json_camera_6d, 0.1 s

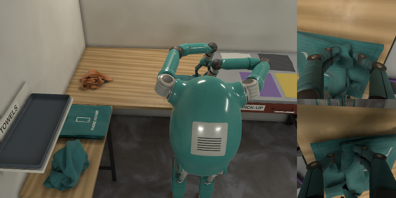R 373 -42 1992, -25 75 61, -97 -23 -12, 31, tips 0 -24 145, 12 23 146, -12 23 146. L 387 -178 2157, -21 75 63, 98 19 10, 30, tips 0 24 145, 12 -23 147, -12 -23 147. Base. Camera 2074, 0 -78 -63
{"right": {"position": [0.373, -0.042, 1.992], "rotation": [-0.047, 0.623, -0.781, -0.967, -0.225, -0.121], "gripper": 0.031, "thumb": [0.000, -0.024, 0.145], "index": [0.012, 0.023, 0.146], "middle": [-0.012, 0.023, 0.146]}, "left": {"position": [0.387, -0.178, 2.157], "rotation": [0.045, -0.638, 0.769, 0.976, 0.192, 0.101], "gripper": 0.030, "thumb": [0.000, 0.024, 0.145], "index": [0.012, -0.023, 0.147], "middle": [-0.012, -0.023, 0.147]}, "base": [0.000, 0.000, 0.000]}

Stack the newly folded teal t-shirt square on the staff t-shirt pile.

{"right": {"position": [0.383, -0.041, 1.992], "rotation": [-0.048, 0.620, -0.783, -0.976, -0.196, -0.096], "gripper": 0.031, "thumb": [0.000, -0.025, 0.145], "index": [0.012, 0.024, 0.146], "middle": [-0.012, 0.023, 0.146]}, "left": {"position": [0.396, -0.177, 2.158], "rotation": [0.045, -0.637, 0.770, 0.982, 0.169, 0.083], "gripper": 0.031, "thumb": [0.000, 0.024, 0.145], "index": [0.012, -0.024, 0.147], "middle": [-0.012, -0.023, 0.147]}, "base": [0.000, 0.000, 0.000]}
